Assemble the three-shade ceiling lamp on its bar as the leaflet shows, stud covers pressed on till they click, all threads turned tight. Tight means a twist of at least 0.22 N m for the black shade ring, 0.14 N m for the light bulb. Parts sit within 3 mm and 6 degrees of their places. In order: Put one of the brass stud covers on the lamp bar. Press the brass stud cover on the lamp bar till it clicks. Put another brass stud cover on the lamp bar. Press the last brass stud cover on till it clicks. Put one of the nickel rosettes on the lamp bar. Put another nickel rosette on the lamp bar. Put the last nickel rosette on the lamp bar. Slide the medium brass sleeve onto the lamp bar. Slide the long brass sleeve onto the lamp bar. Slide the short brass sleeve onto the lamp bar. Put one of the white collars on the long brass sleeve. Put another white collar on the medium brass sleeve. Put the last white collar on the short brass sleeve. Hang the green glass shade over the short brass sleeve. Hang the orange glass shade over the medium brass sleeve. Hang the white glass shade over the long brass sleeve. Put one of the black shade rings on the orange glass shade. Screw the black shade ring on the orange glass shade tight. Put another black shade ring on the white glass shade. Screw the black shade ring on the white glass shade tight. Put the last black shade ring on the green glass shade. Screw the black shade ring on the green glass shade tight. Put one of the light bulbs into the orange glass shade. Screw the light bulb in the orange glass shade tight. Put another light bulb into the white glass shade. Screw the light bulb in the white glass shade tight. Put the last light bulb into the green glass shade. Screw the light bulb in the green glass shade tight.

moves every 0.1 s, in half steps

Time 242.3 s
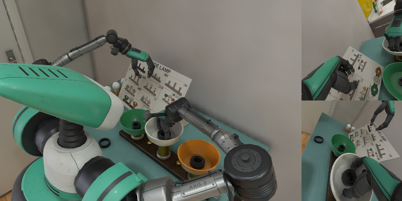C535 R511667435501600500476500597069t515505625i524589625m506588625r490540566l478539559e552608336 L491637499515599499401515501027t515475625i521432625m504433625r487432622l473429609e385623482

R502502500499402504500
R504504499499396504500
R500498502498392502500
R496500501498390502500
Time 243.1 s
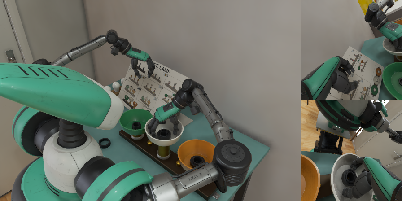C535 R512667435500600501403500476069t515505625i524589625m506588625r490540566l478539559e550627364 L492637499514599499401514501027t515475625i521432625m504433625r487432622l473429609e385623482

R498498500498390500500e450490587
R498500500498390498500e446468576
R498498500497390496500e441436560
R498498500497388496500e433408550
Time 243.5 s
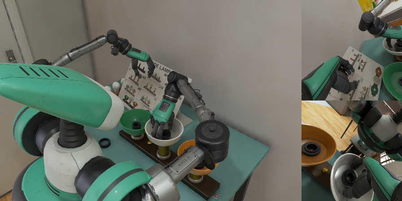C535 R512667435499600501447501415069t515505625i524589625m506588625r490540566l478539559e540621379 L492637499514599499401514501027t515475625i521432625m504433625r487432622l473429609e385623482

R498498498498396498500e435410537
R500498498498432498500
hold
hold
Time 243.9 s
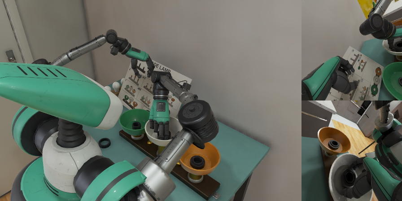C535 R511667435500600500494500400069t515505625i524589625m506588625r490540566l478539559e532610383 L491637499515599499401515501027t515475625i521432625m504433625r487432622l473429609e385622482

hold
Rt500502500i500497500m500497500
Rt500505500i500494500m500495500
Rm500495500
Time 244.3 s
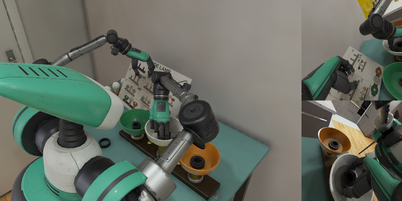C535 R512667435500600500494500400065t515506625i524586625m506586625r490540566l478539559e532610383 L492637499515599499401515501027t515475625i521432625m504433625r487432622l473429609e385622482

Rt500504500i500495500m500495500
Rt500504500i500495500m500495500
Rt500504500i500495500m500495500
Rt500504500i500495500m500495500
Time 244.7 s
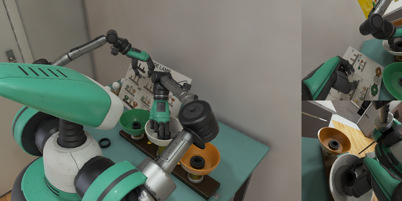C535 R512667435500600500494500400053t515512625i524579625m506580625r490540566l478539559e532610383 L492637499515599499401515501027t515475625i521432625m504433625r487432622l473429609e385622482

Rt500504500i500495500m500495500
Rt499500500i499500500m501500500
Rt500507499i499497500m500497499r500500499
Rt501516498i499493499m500494498r500500497l501500497
Rt501521497i499490499m500490498
R500498500500506500500m500491498r500500497
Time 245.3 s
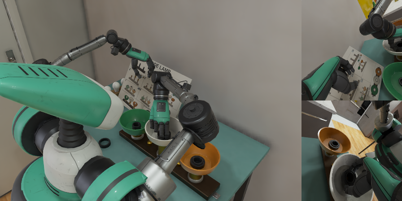C535 R512667435500600500494500400048t515514624i524578625m506577625r490540564l479539558e532610383 L492637499515599499401515501027t515475625i521432625m504433625r487432622l473429609e385622482

R500500500500542500500t501521496i499488498m500489497r500500497l501500498e508498488
R500500500500582500500l501500498
R500500500500606500500r500500497l500500498e534502462
R500500500500612500500r500500497l500500498
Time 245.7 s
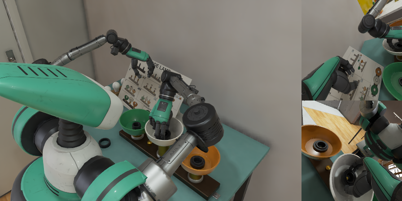C535 R511667435500600500449500414047t515515624i524577625m506577625r490540561l479539555e536610379 L491637499515599499401515501027t515475625i521432625m504433625r487432622l473429609e385623482

R502500500500612500500
R500500500500612500500t503521497r500501497l500501498e564526420 Le500498502
R502500500502612500500e564538410
R502500500502612502500
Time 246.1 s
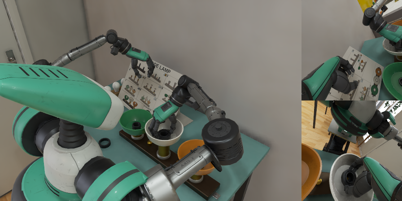C535 R511667435501600499403500475047t515514624i524577625m506577625r490541557l479540552e547614365 L491636499515599499401515501027t515475625i521432625m504433625r487432622l473429609e385623482

R502500500502610500500r500501499l500501499
R502500498502610500500e522476403
R502500498502612500500e507454408
R502500498502612500500r499501499l500501499
